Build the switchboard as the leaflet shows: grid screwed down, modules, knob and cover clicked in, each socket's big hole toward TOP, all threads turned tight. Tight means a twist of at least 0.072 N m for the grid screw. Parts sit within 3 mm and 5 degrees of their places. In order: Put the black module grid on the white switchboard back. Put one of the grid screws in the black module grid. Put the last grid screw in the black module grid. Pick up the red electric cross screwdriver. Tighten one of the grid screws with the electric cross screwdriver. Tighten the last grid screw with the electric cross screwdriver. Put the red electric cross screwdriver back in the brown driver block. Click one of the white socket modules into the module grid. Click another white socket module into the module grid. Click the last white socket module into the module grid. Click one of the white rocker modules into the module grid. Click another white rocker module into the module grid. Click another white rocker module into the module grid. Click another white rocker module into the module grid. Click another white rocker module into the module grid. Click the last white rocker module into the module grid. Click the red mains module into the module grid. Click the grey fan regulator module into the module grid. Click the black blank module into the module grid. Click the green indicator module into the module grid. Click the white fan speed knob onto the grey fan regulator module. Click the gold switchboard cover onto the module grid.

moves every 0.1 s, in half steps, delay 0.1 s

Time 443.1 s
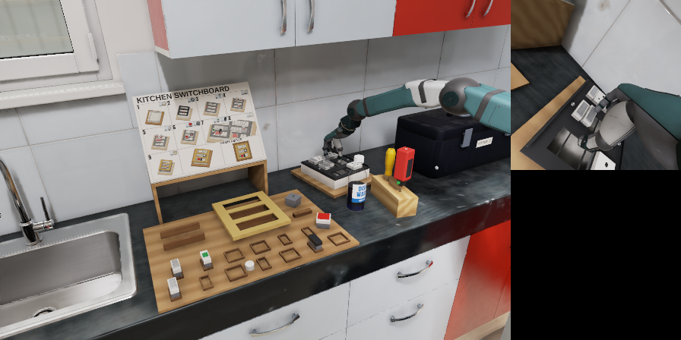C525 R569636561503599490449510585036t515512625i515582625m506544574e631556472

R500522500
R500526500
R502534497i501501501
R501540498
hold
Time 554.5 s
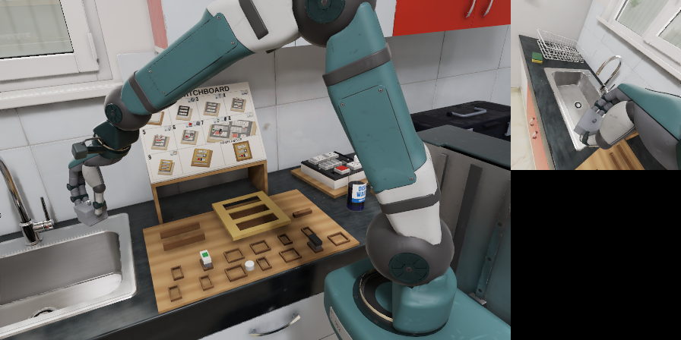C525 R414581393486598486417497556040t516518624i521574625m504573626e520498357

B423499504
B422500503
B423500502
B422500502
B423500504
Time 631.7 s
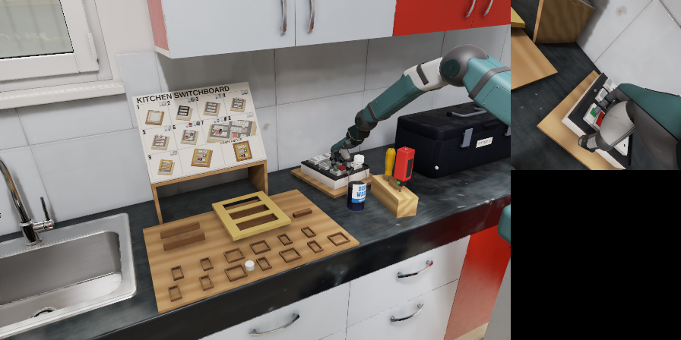C525 R572640542507600495448508585033t515513624i515578625m506544574e621535459

R503472499i501507501
R502454501
R501458498i500498499
R500478500i500496499
R499496502
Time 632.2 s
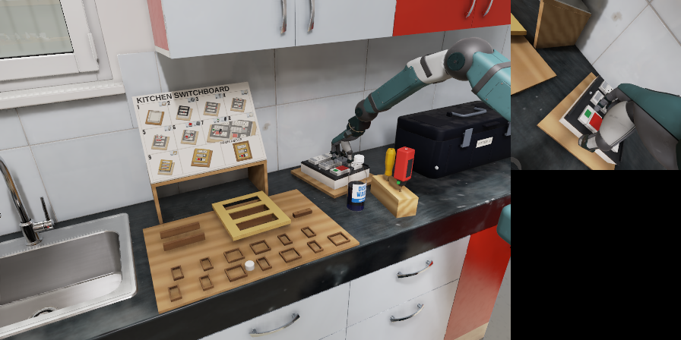C525 R573632542509599492448511585036t515513624i515584626m506544574e622531457

hold
hold
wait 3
Rt500499500i499501500
Rt500494501i499507501
Rt500485501i500516501
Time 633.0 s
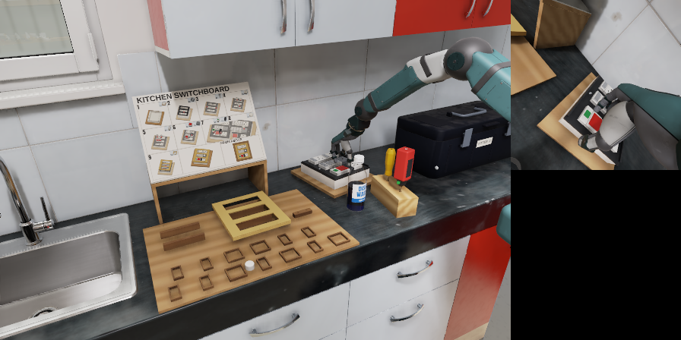C525 R573632542509599492448511585035t515512624i515582625m506544574e622531457

Rt500480499i500520499
Rt500482497i501516497
hold
hold
hold
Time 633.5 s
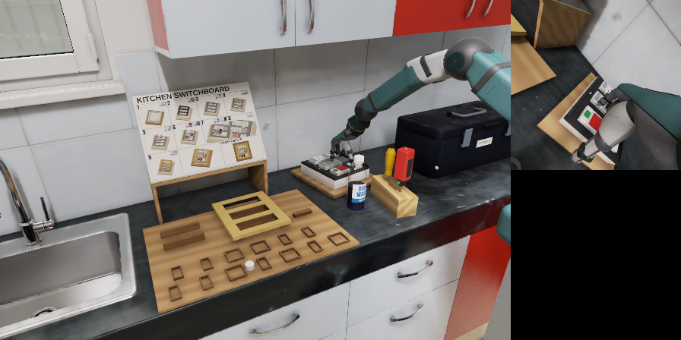C525 R573632542509599492448511585068t515490623i515603625m506544574e622531457

hold
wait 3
R484486489500498500500t501516501i500487501
R464470478500494500500t501519497
R443456463502490501500t500517494i500488499
R428452453502486501500t500513486i500490489
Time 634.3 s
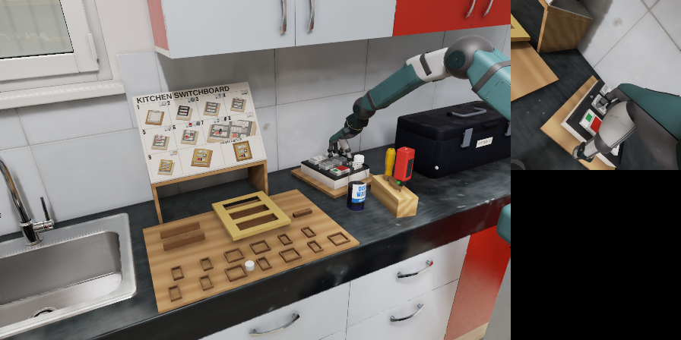C525 R569629540509599492447511584053t516500623i515593626m506544574e621530455

R418452446502484501500t500511486i500488482
R413462440502484501500t501512490i501490485
R410474433501484503500t500505495i501491492
R410486430501482503500t500502498i500497498
R410496426501482503500t500503499i500496499
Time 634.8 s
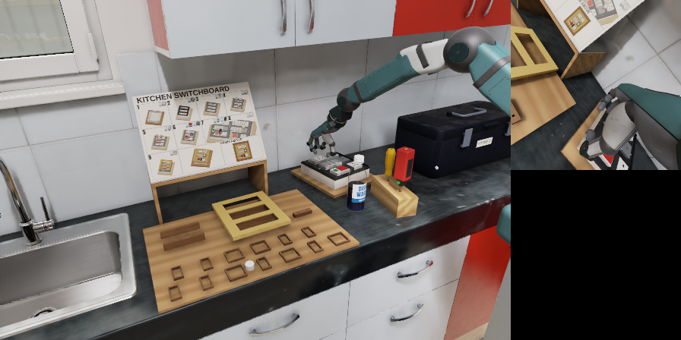C525 R548619526508600495435509576026t516519607i516577608m506544574e615525446

R411506424501482503500t501506499i501495498
R416510421501482503500t500502500i500498500
R419510417502484504500t501505499i501493498m500500499
R421510414502484504500t500499500i500501501m500500501
R424510413501482503500t500503499i500496499m500500499
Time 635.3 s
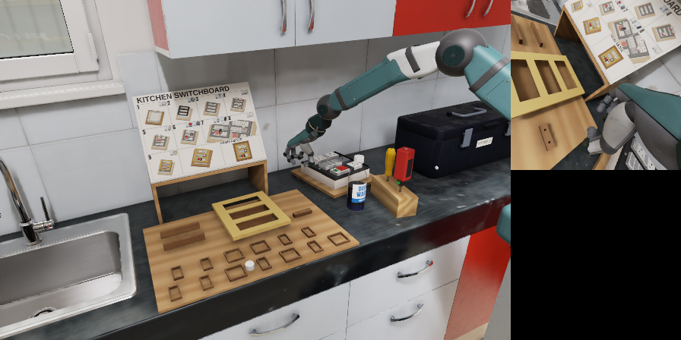C525 R526619506507600497424507564020t516523606i517571607m506544574e606525439

R428510411501482503500t500497500i499504501m500500501
R430510408501484503500t500498501
R433510403501484503500
R437508401501482503500
R440508400501482503500
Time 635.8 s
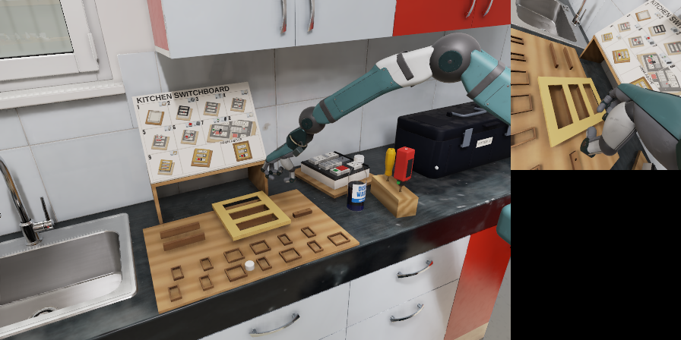C525 R508622483504600499414504552021t517522606i517572607m506544574e598527430

R444508398499484504500
R448510396499484504500
R451510396501482503500
R454510398501482503500
R458508403501484503500
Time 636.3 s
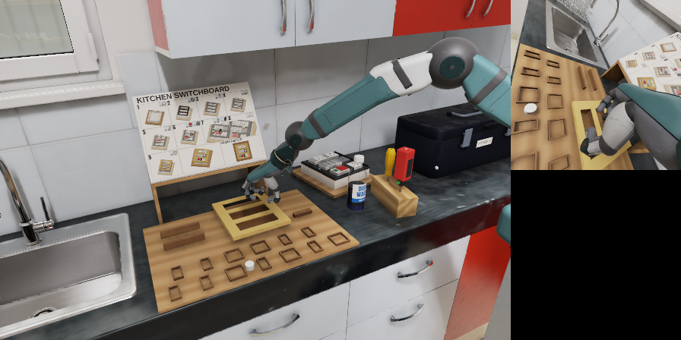C525 R494624457502600500407502537021t517522607i517573607m506544574e592528420

R467506421499488502500
R475504444499492502500
R487502469
hold
hold
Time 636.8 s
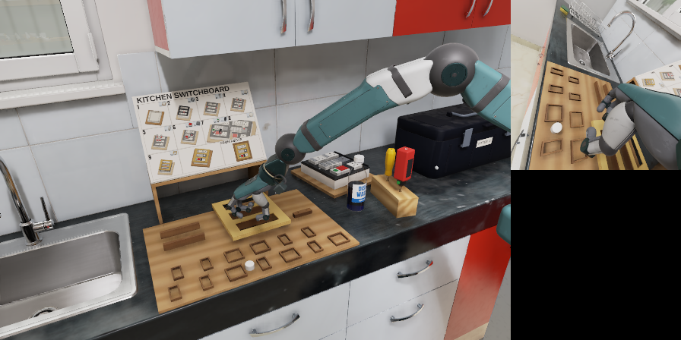C525 R486626440501600500404501528021t517522607i517573607m506544574e588529414

hold
R498500499
hold
hold
hold
R499518497
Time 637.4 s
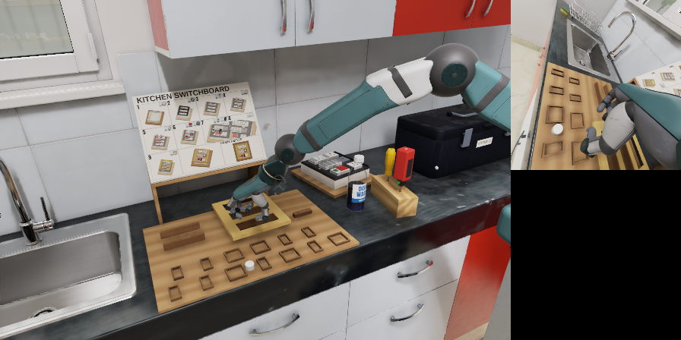C525 R486626439500600500404500528021t517522607i517573607m506544574e588529413

R497540491502498501500
R495562487
R492576483500498500500
R494582481500496500500
R494578481
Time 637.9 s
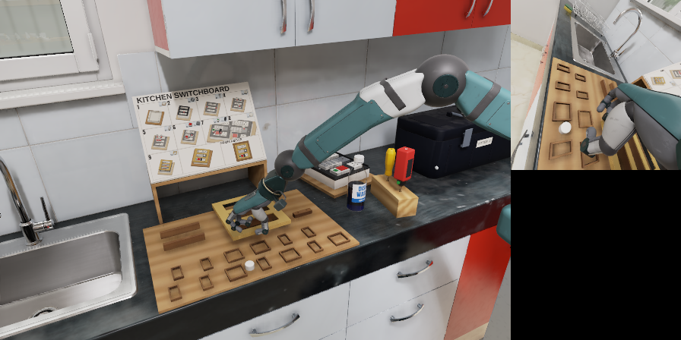C525 R485638437500600500404500527022t517522607i517573607m506544574e584536413

R496562485
R498544489
R499522494
R499508497
hold
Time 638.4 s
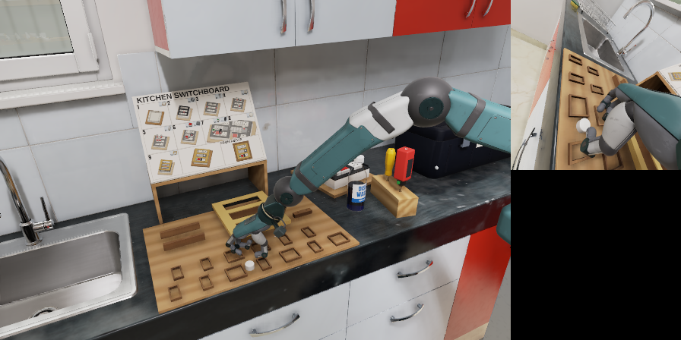C525 R484652433500600500403500525022t517522607i517573607m506544574e580544413

hold
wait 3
R502514501500498500500
R503528499
R503534499
R500530500500500500500
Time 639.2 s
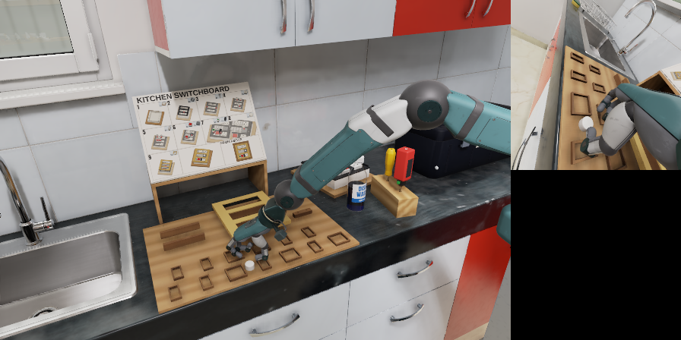C525 R484655433500600500403500524022t517522607i517573607m506544574e579546413

R500518500
R500506500
hold
hold
Rt501506500i501494501
Rt501512500i501488501
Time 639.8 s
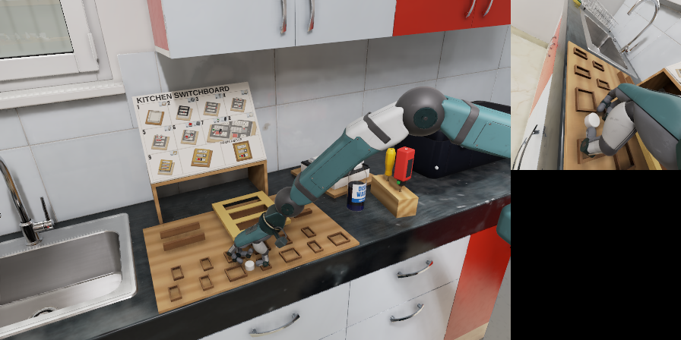C525 R484659433500600500403500524022t517522607i517573607m506544574e578549413

Rt501507500i501496500
Rt500502499i500499499m500500498
Rt500501498i500499498m500500497
Rm500500497
Rt500502499i500498499m500500497
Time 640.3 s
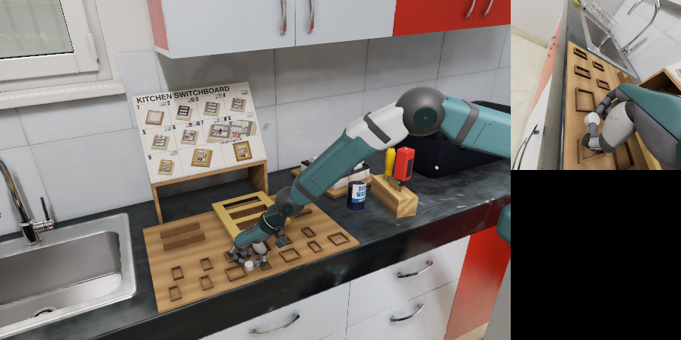C525 R484659433500600500403500524011t517529606i517566607m506544573e578549413

Rt500503499i500497499m500500497
R500498500m500500497
R500492500m500500497
R500480500m500500497
R500460500m500500497
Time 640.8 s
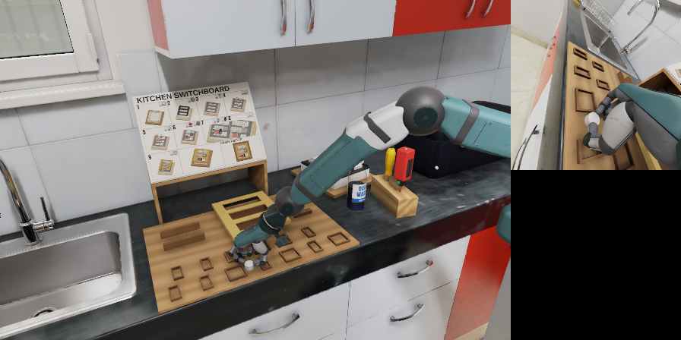C525 R484659433500600500403500524010t517530606i517566607m506544568e578548413

R501442503
R503430509
R505424521500504500500
R511444554500510500500
R518468587500514500500
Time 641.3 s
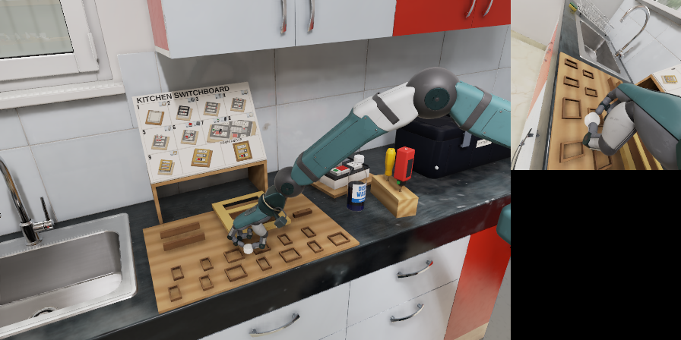C525 R485644435500600500403499525010t517530606i517566607m506544565e583539413

R520486608500518500500
R524490614500518500500
R527492613501518498500
R529490612501518498500
R534492613500518500500
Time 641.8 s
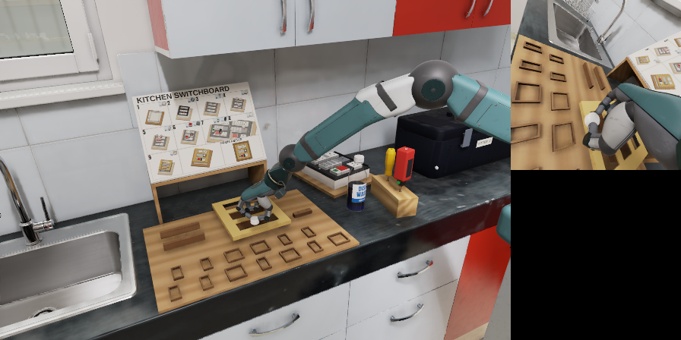C525 R490638461500600500408500540010t517530606i517566607m506544565e586538424

R538492611500518500500
R543492610500518500500
R546490609500518500500
R551492606500518500500
R554492605500516500500
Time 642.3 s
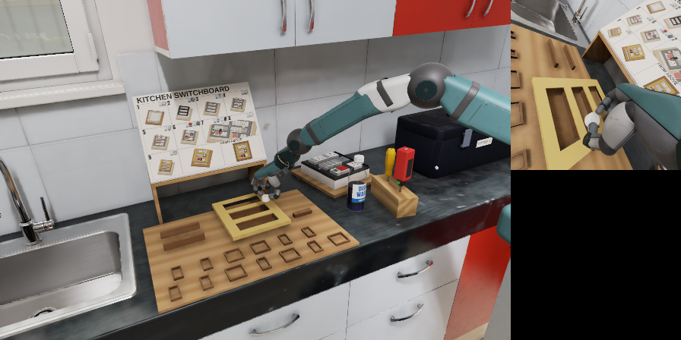C525 R500636490500600500416500554010t517530606i517566607m506544565e591541435

R558492603502516501500
R561490602502518501500
R563490599500518500500
R568490595500516500500
R573492592500516500500
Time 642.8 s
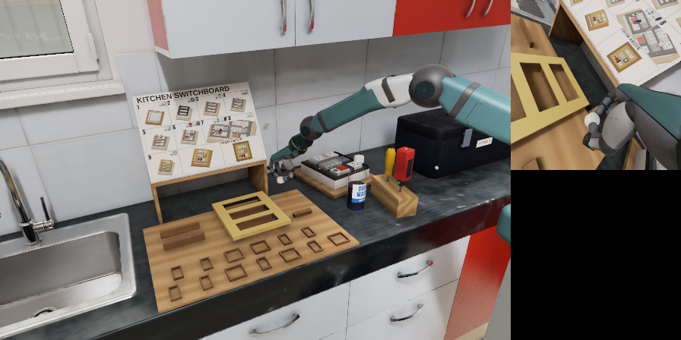C525 R514634516500600500426500567010t517530606i517566607m506544565e598544446

R574490590500518500500
R578492588500518500500
R581490587500516500500
R584490582501516498500
R586492579500516500500
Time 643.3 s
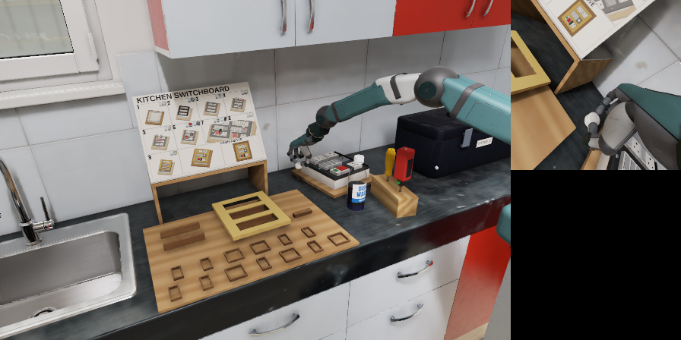C525 R533631540500600500437500578010t517530606i517566607m506544565e606547455

R588490577502518501500
R590490574502518501500
R595490570500516500500
R598490565501516498500
R599492561500516500500
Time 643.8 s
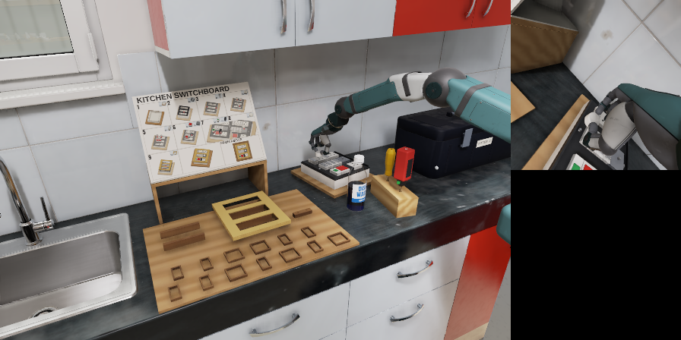C525 R556629559500600500450500587010t517530606i517566607m506544565e616549463

R599490561500516500500
R597490560500516500500
R592490556500516500500
R574494544500512500500
R554496530500508500500
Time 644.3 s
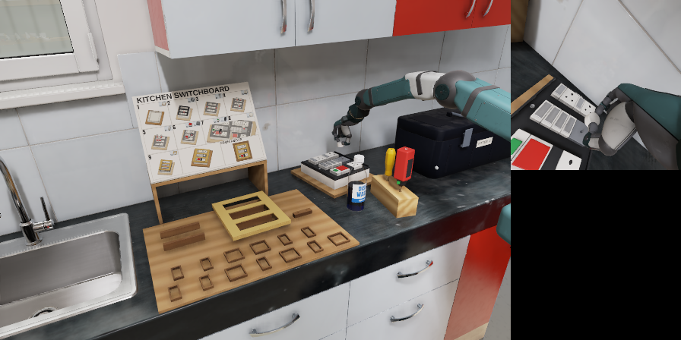C525 R581627575500600500464500593010t517530606i517566607m506544565e626553470

R530498516
hold
hold
hold
R502498501
R502498501500500500500
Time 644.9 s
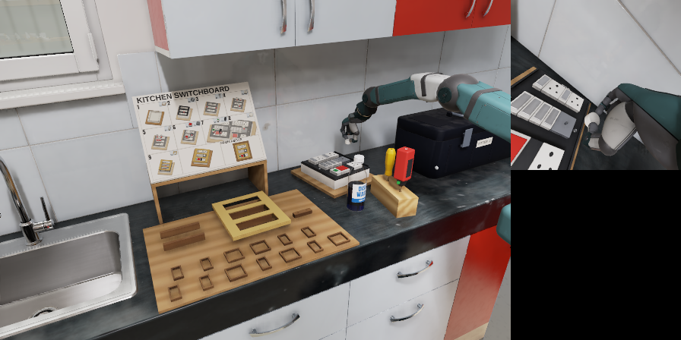C525 R588626579500600500467500594010t517530606i517566607m506544565e629555471

R500500500
hold
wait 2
R491512496
R481526492500498500500
R474542489500496500500
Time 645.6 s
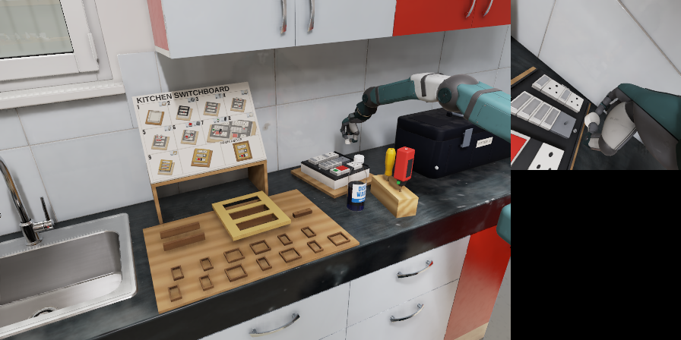C525 R588627579500600500467500594010t517530606i517566607m506544565e629555471

R472548488500496500500
R480546491
R491536496
R498526499
R498518499
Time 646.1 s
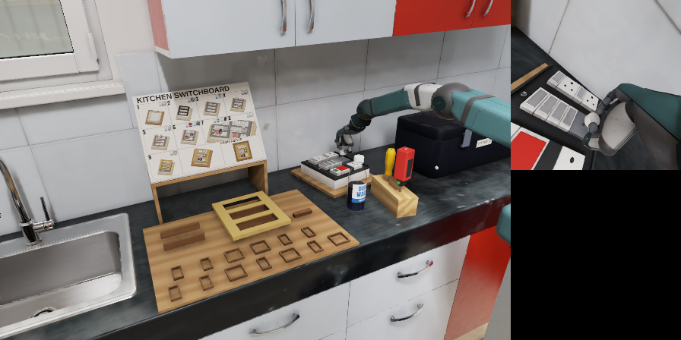C525 R582638577500600499465501594010t517530606i517566607m506544565e626561472

R498514499
R500512500
R500510500
R500508500
hold
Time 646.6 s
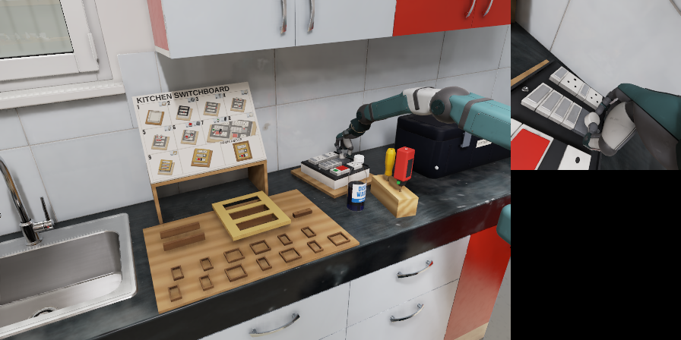C525 R582642577500600499465500594010t517529606i517565607m506544565e626563472

hold
hold
R500500500t500502500i500498500
Rt500500499i500500501
Rt500498500i500502500
Rt500496500i500504499
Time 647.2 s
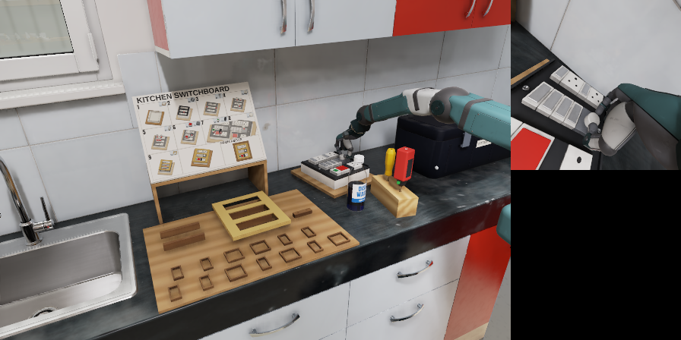C525 R582642577500600500465500594010t517529606i517565608m506544565e626563472

hold
Rt500497500m500500504
Rm500500506
Ri500501501m500500506
R500492500m500500505
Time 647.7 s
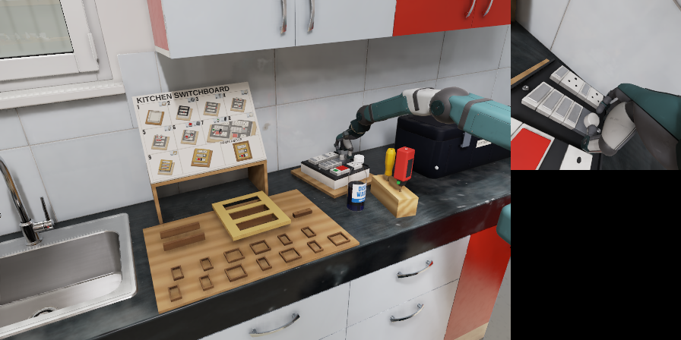C525 R582642577500600500465500594017t517525606i517569607m506544569e626563472

R500476500
R500464500m500500502
R500464500
R500474500500500500500m500500501
hold
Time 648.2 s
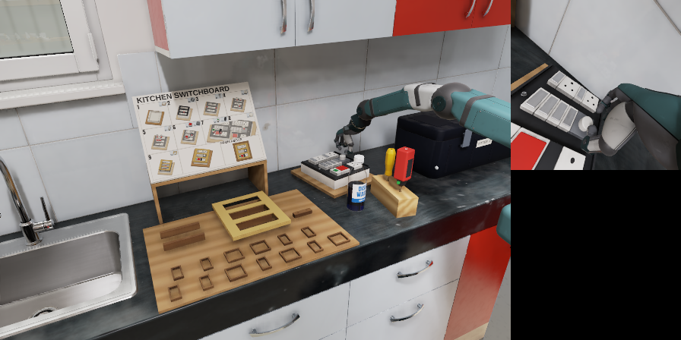C525 R582636577500600500465500594017t517525606i517570608m506543574e626560472

hold
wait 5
Rt500499502i499501502m500500501
Rt501494509i499508510m499501511
Rt502481517i500522517m498510532
Rt499471516i503529514m498538547
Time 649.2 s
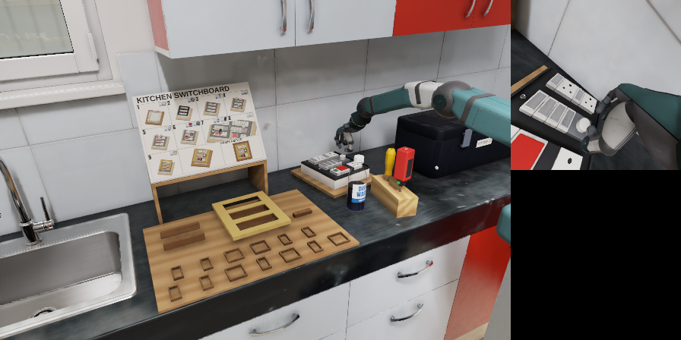C525 R582635577500600500465500594020t517523609i517572611m506543577e626559472

Rt498470508i504523506m499559538
Rt498482501i504511501m500545520
Rt498491498i502506499m500527502
Rm500512499
hold
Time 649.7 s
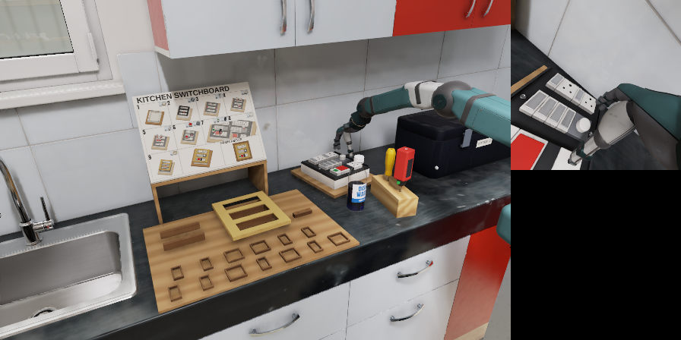C525 R582635577500600500465500594096t516489624i521604625m504598626e626559472

hold
hold
R501498496
R504494483497500498500
R510490468491500496500
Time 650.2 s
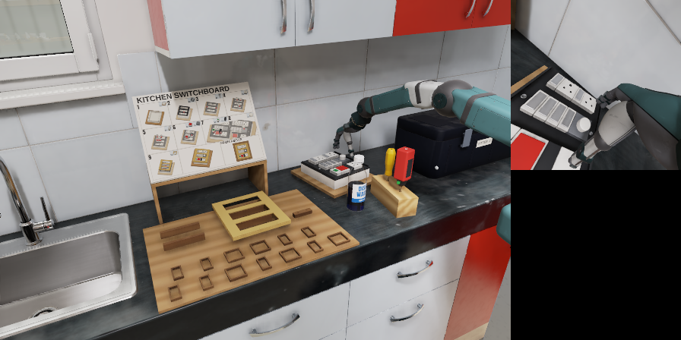C525 R582635576500600499465501594096t515488623i521606624m504606625e626558471

R514484451486500495500
R517484444485500494500
R513492453486498495500
R508502467489498495500
R503510485
